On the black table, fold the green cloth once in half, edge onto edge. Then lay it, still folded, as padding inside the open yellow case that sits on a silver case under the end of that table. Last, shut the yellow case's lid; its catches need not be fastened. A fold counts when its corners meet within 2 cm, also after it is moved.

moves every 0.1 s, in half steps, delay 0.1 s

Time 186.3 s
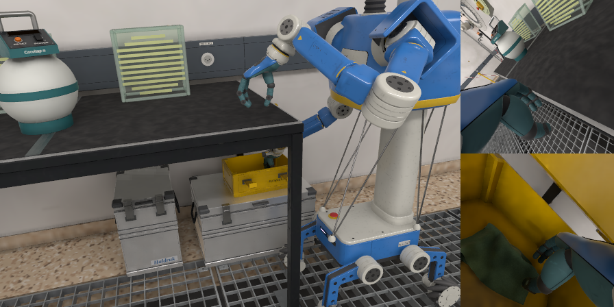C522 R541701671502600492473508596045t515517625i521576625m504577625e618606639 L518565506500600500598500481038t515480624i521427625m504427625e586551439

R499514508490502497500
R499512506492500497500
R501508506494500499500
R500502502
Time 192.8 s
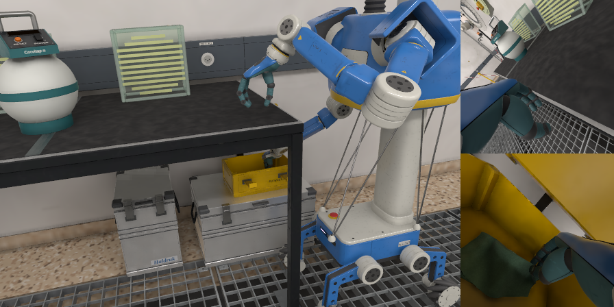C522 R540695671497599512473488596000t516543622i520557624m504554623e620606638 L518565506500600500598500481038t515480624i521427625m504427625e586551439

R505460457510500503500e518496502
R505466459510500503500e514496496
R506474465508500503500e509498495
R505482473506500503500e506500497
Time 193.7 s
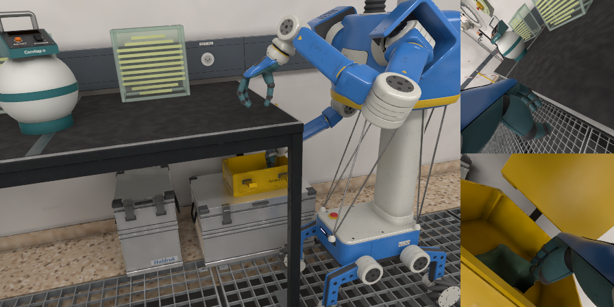C522 R541687661494598520474479594000t516543622i520556624m504554623e624605638 L518565506500600500598500481038t515480624i521427625m504427625e586551439

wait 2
R504500500496500498500
R506500499489500495500
R506500499483500494500
R506500499481500494500
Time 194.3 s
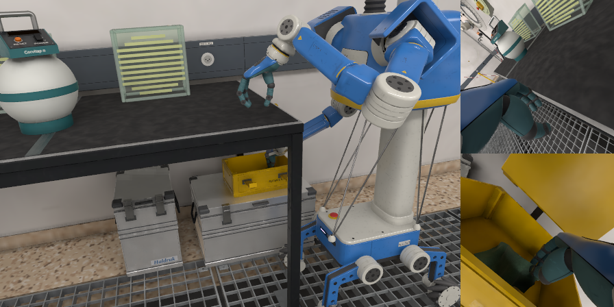C522 R542688660497599514473486595000t516543622i520556624m504554623e625604639 L518565506500600500598500481038t515480624i521427625m504427625e586551439

R506502499479500494500
R508504499479500494500
R506504501479500494500
R506508503479500494500
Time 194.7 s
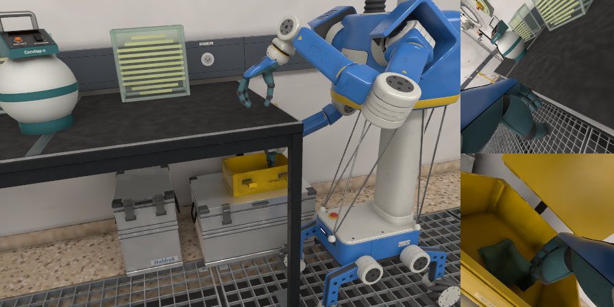C522 R544689659501600499473501596000t516543622i520556624m504553623e626603641 L518565506500600500598500481038t515480624i521427625m504427625e586551439

R504518514479502494500
R503528522483502496500
R498534532
R496536535
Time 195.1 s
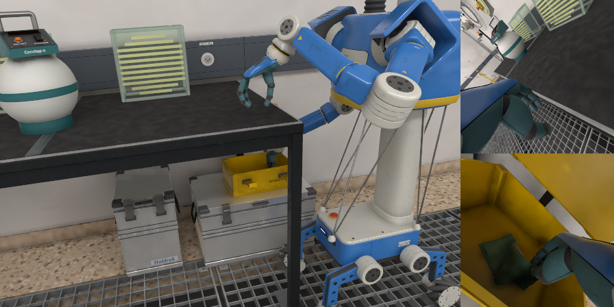C522 R544694663504599488474512596000t516543622i520556624m504553623e623603644 L518565506500600500598500481038t515480624i521427625m504427625e586551439

R494534537504498502500
R494530535508498503500
R496524531508500503500
R495518527508500503500
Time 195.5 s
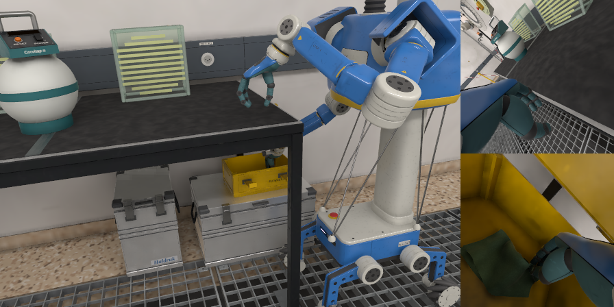C522 R543701670503600492473508596000t516543622i520556624m504553623e618604645 L518565506500600500598500481038t515480624i521427625m504427625e586551439

R497516525508500503500
R496512519506500501500e482502504
R499506510e489500505
R500500504e495500505
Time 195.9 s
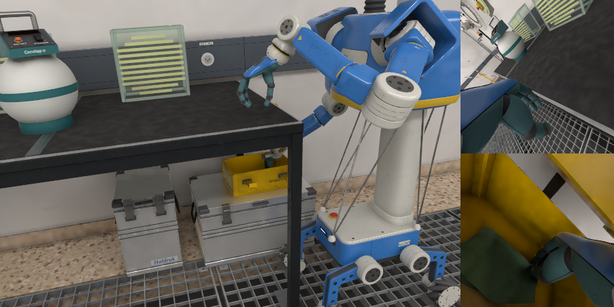C522 R542704674502600496473504596000t516543622i520556624m504553623e615604646 L518565506500600500598500481038t515480624i521427625m504427625e586551439

hold
hold
R500502502502500502500
R498504502
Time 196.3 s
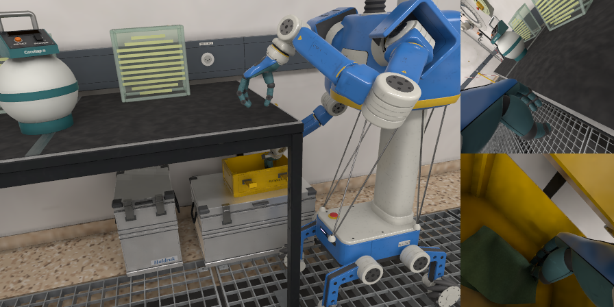C522 R542705675501600497474503596000t516543622i520556624m504553623e614604646 L518565506500600500598500481038t515480624i521427625m504427625e586551439

Rt501505498i500494498m500501500
Rt500494501i501502500m500506501
Rt499487503i501507501m500510502
Rt499486503i501508501
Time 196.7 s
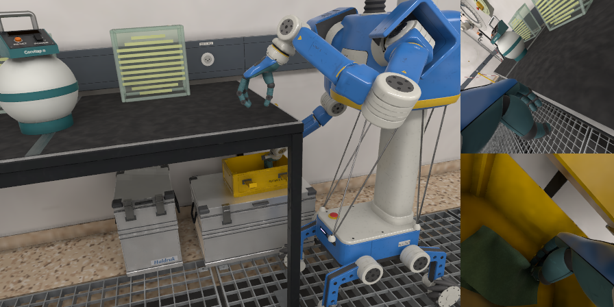C522 R541705675501600497473503596005t516538623i521558625m504559624e614605645 L518565506500600500598500481038t515480624i521427625m504427625e586551439

Rt499491502i500506501
Ri500502500
hold
hold
R500492500504500502500
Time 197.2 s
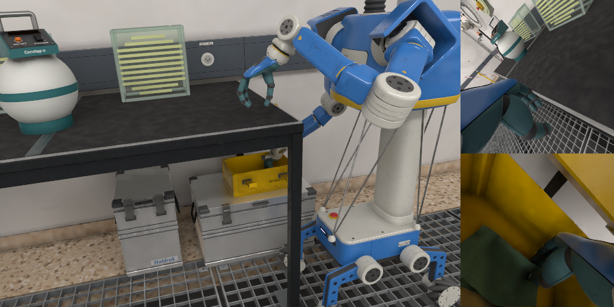C522 R541705675501600497473503596019t515530625i521564625m504564625e614605645 L518565506500600500598500481038t515480624i521427625m504427625e586551439

R500484500510500503500
R500484502515500504500
R501490506517500504500
R499496508517500506500
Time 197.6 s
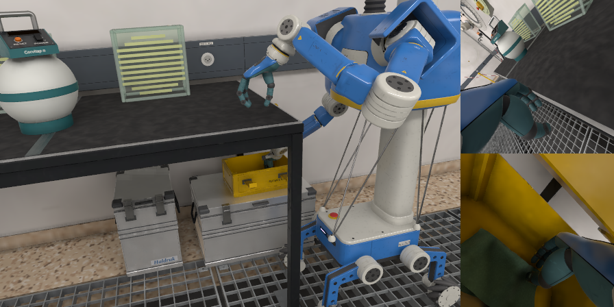C522 R541703676499600506473494596019t515530625i521564625m504564625e615605644 L518565506500600500598500481038t515480624i521427625m504427625e586551439

R497500510515500506500
R497504510513500505500
R497508510512500503500
R499510508510500503500
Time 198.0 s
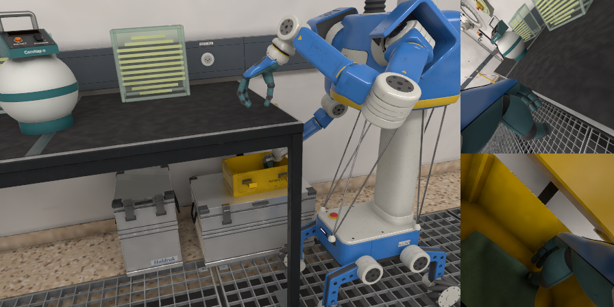C522 R540704678496599516474483595019t515529625i521564625m504564625e613606642 L518565506500600500598500481038t515480624i521427625m504427625e586551439

R499510506510500503500
hold
Rt501500500
R502500502
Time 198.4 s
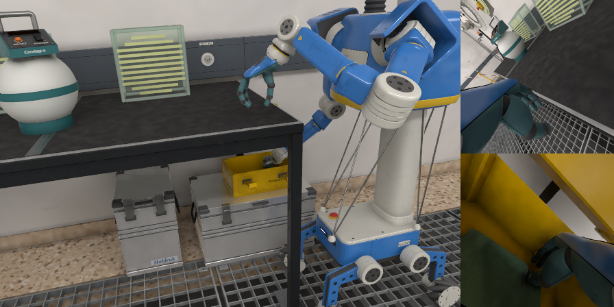C522 R540705679494598520474479594018t515530624i521564625m504564625e611607641 L518565506499600500598501481038t515480624i521427625m504427625e586551439

hold
R502498502t501497500i500502500m500502500
R504486500498500500500
R506472497494500499500t500493500i500505500m500506500
R509460493487494495500
R510456485485488494500t500495500i500505500m500505500
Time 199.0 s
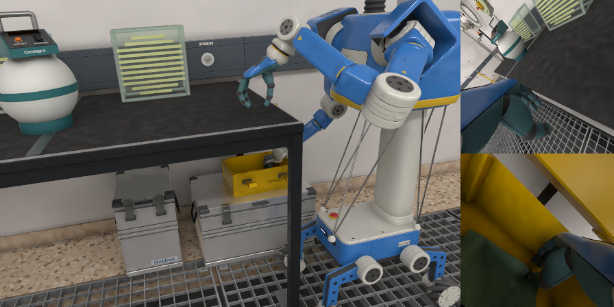C522 R541702679495598517474482595027t515526624i521567625m504568625e616605643 L517565506500600500598500481038t515480624i521427625m504427625e586551439

R514458480483486494500t500496500i500504500m500504500
R514462480485484496500t500496500i500505500m500505500
R512470484488486497500
R509480487492490497500m500502500
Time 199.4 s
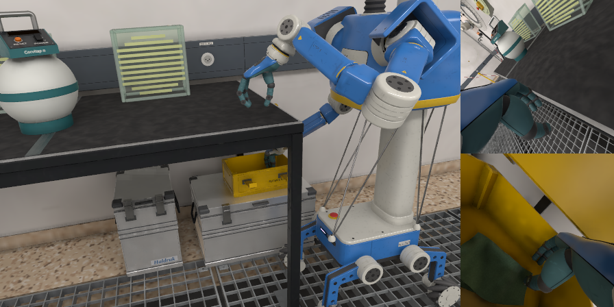C522 R543694674498600507463493593037t515521624i521573625m504573625e625601647 L518565506500600500598500481038t515480624i521427625m504427625e586551439

R505488493
hold
hold
hold
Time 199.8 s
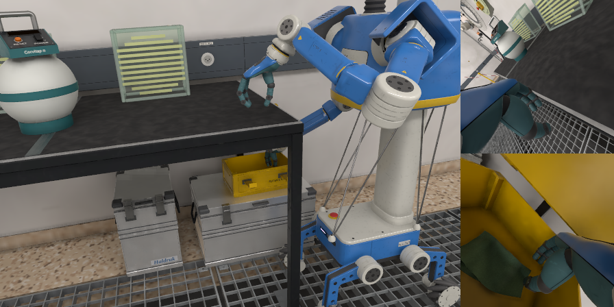C522 R544692673499600504460496592040t515520624i521574625m504574625e626600648 L518565506500600500598500481038t515480624i521427625m504427625e586551439

R504504502502506502500
R508512503506512503500
R513520505511518505500e487514475
R517528506515522504500
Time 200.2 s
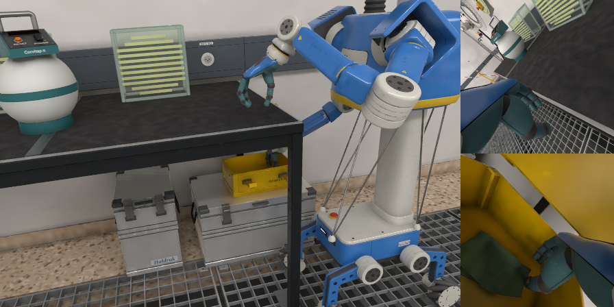C522 R546695674497600508467492594040t515520624i521574625m504574625e625602645 L518565506500600500598500481038t515480624i521427625m504427625e586551439

R517530504515522504500
R516532502511520505500
R510532503506512503500
R506530503
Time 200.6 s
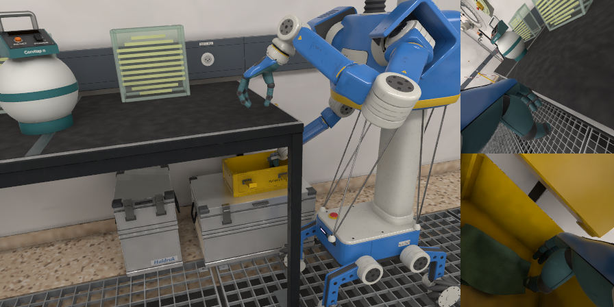C522 R549702675496599516480484597040t515520624i521574625m504574625e620606639 L518565506500600500598500481038t515480624i521427625m504427625e586551439

R502518502
hold
hold
hold
hold
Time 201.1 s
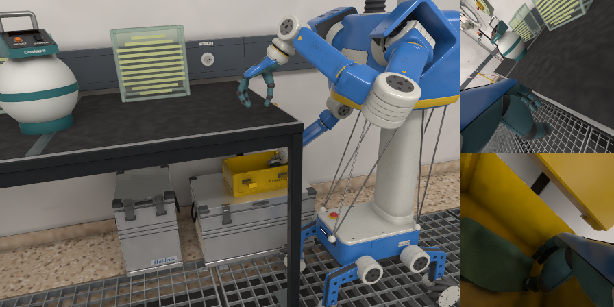C522 R549704675496599516481483597040t515520624i521574625m504574625e619606638 L518565506500600500598500481038t515480624i521427625m504427625e586551439

hold
R502502500
R502504500
R500504500
R500504500
hold
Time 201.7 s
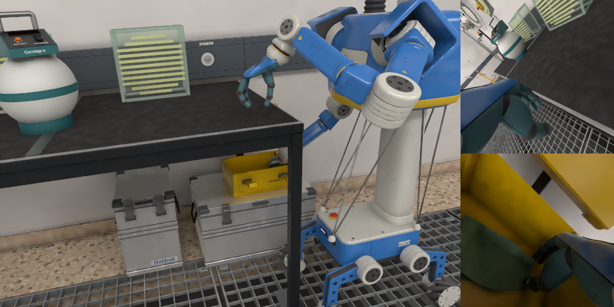C522 R549705675496599516481483597040t515520624i521574625m504574625e618606638 L518565506500600500598500481038t515480624i521427625m504427625e586551439

R502502502
Rt501499500
hold
Rt501499500
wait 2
R496488498502500500500
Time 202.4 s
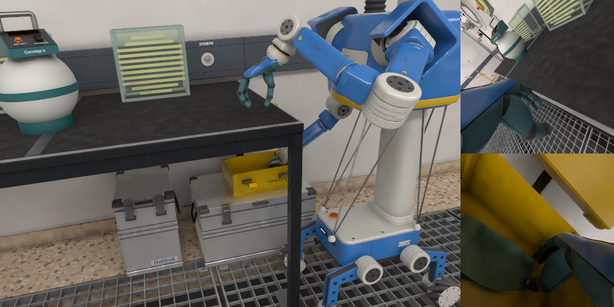C522 R549705675496599516480484597040t515520624i521574625m504574625e618606638 L518565506499600500598501481038t515480624i521427625m504427625e586551439

R487478495504500500500t501499501
R466478488
R448486482
R441494481t500501500
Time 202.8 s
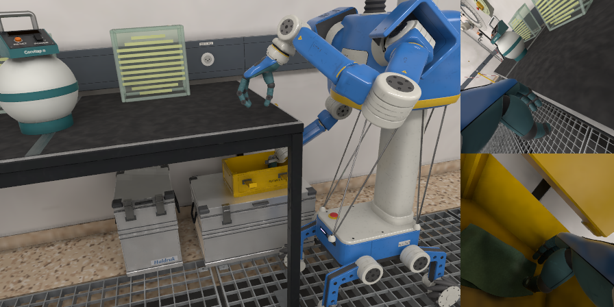C522 R542702673496598518480482596041t515519625i521574625m504574625e615607637 L518565506499600500598500481038t515480624i521427625m504427625e586551439

R448500484
R465510490
R479516494
R492512497
